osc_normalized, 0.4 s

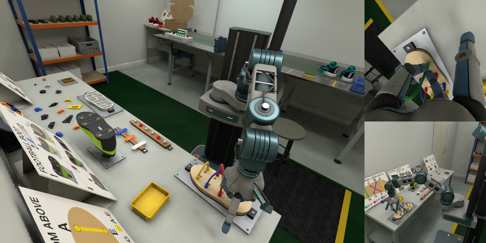R 593 278 74, -17 -3 -98, 10 -99 1, 3, tips 0 -8 159, 109 0 150, 0 14 160, -109 0 150. Base. Camera 1020 302 609, -71 -42 -57, -54 84 7

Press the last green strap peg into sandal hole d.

[0.040, 0.007, -0.010, 0.011, 0.004, 0.000, 1.00, 0.000, 0.000, 0.000, 0.000, 0.000, 0.000, 0.000, 0.000, 0.000, 0.000, 0.000, 0.000, 0.000, 0.000, 0.000]
